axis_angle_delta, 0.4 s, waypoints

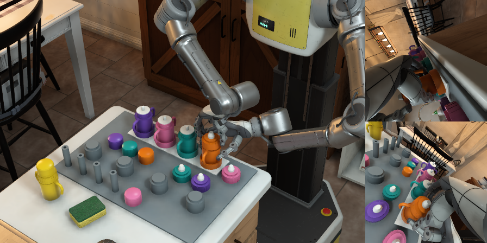R 538 28 116, 0 1 -100, -7 -100 -1, 66, tips 12 10 134, 26 92 135, 7 92 135, -11 43 71. L 535 30 54, 94 -12 -32, 12 99 0, 49, tips 13 -17 134, 25 -83 135, 6 -83 135, -11 -83 131. Base. Camera 1700 908 1366, -59 -51 -63, -63 77 -3

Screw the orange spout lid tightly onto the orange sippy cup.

right position: 0.2 -0.1 0.1; rotation: -0.01 -0.01 1.00 54.2; gripper: 6.5; thumb: 0.0 0.0 0.0; index: 0.0 0.0 0.0; middle: 0.0 0.1 0.0; ring: 0.0 0.0 0.0
left position: 0.0 0.0 0.0; gripper: 3.4; thumb: 0.4 -5.5 -2.3; index: -0.2 3.2 -0.9; middle: -0.1 1.8 -0.5; ring: 0.0 0.8 -0.1
base: 0.0 0.0 0.0
